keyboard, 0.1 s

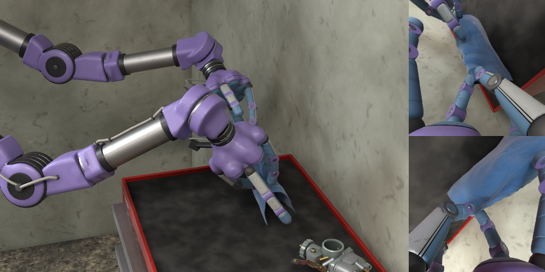R 139 798 1291, 54 79 29, 80 -59 13, 1, tips 0 -11 180, 121 0 174, -1 10 180, -121 0 174. L 107 785 1507, 40 50 -76, -89 41 -20, 0, tips 0 7 182, 118 0 176, 1 -12 183, -118 0 176. Camera 905, 0 47 88, 100 0 0

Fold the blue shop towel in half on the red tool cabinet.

R> a13 f7 s3 e1 x1 L> a10 f8 s2 e1 j2 thumb 0 -2 -1 middle 0 2 -1
